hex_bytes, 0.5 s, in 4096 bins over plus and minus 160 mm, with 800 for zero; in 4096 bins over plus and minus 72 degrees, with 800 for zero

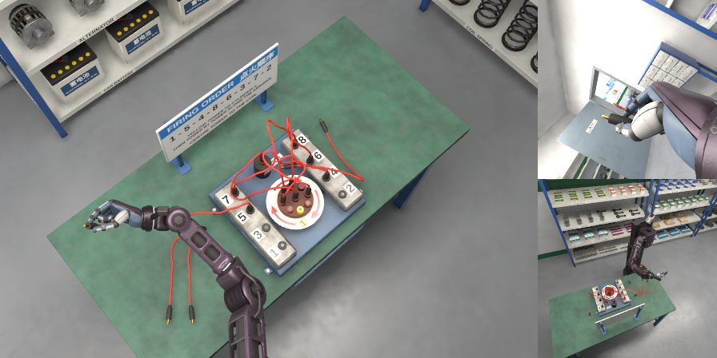R -402 1313 413, -71 -32 -63, -67 0 75, 3, tips 12 27 105, 13 49 105, 5 38 53, -9 35 48, -18 35 43. Base. Camera 1744, 1 93 38, 100 -1 0

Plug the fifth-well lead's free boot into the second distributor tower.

C0D896A2A7FF869800FFF800800800800800800800800800800800800800800800800800800
